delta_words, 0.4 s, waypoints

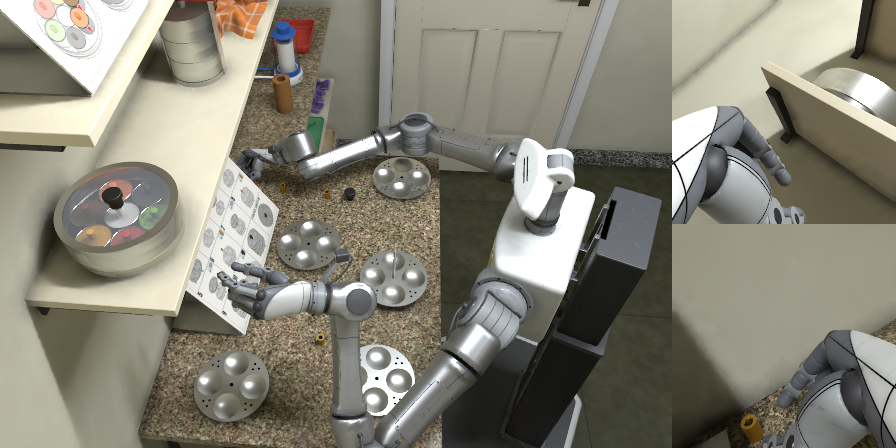R -339 1238 1204, -59 66 -47, -62 0 78, 16, tips 15 28 134, 17 73 135, 7 47 80, -11 44 72. L -223 854 603, -86 -6 50, 44 41 80, 12, tips 15 -30 134, 16 -71 136, 7 -47 80, -11 -44 71. Base. Camera 2141, -3 77 64, 100 4 0

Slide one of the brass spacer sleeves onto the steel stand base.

R left 32 down 24 near 25 close 1t499499500i500500500m500500500r500499500 L right 1 tipaway 0 open 1t500500500i500499500m500501500r500501500 B500500500
